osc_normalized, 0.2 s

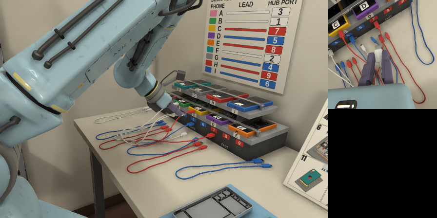R 569 -125 953, 43 -61 -67, -82 -58 0, 15. Base. Camera -95 -330 1213, 88 33 -34, 37 -93 3

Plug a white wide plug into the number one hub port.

[0.149, 0.263, 0.041, -0.005, -0.002, 0.072, 0.76, 0.000, 0.000, 0.000]
